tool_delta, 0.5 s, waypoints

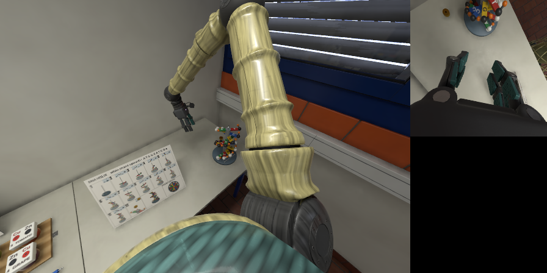R -101 552 692, 34 94 -4, -14 0 -99, 53. Base. Head -42 43. Camera 839, 0 68 73, 100 0 0

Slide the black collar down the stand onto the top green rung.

R307557502487500534500 B500500500
